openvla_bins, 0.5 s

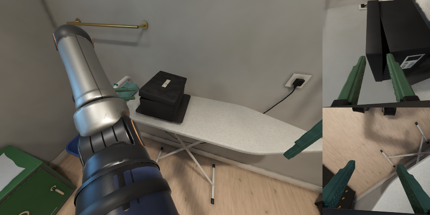R 263 110 192, 0 76 65, -42 -59 69, 80. L -147 -70 622, 93 -11 34, -12 79 60, 39. Camera 1401, 0 -76 -64

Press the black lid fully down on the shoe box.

128 128 128 128 128 128 255 126 92 98 125 125 144 126
